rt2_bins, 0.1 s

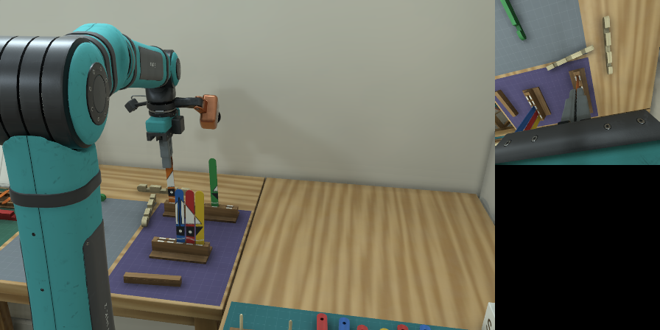R 632 -42 138, -1 -3 -100, 98 -18 0, 1. Camera -426 -215 594, 92 -2 -40, -1 -100 1

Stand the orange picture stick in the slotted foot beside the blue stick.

0 128 128 132 128 128 128 255
